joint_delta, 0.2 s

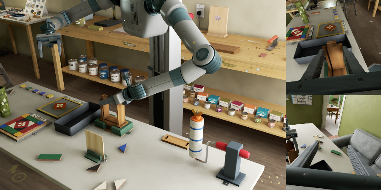R joints 51 53 -63 116 -81 25 -34, 592 -65 377, 32 90 -29, 94 -33 0, 83. L joints 24 68 -70 116 130 -16 90, 425 186 148, 28 -84 -46, -95 -32 0, 52. Torso joints 888. Base. Camera 1081 1498 880, -51 -74 -44, -82 57 -3

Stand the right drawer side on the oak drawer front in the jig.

L501500499500499500501531 B500500500
